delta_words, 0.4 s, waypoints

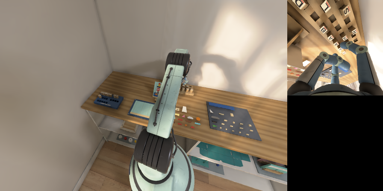R 349 612 762, 23 97 5, 95 -23 19, 36, tips 0 28 102, 21 12 146, -21 12 146. Base. Head -73 46. Camera 728, 0 72 70, 100 0 0

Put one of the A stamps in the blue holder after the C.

R right 96 near 29 cw 15 tipright 2 close 1t500500499i500500500m500500500 E500500
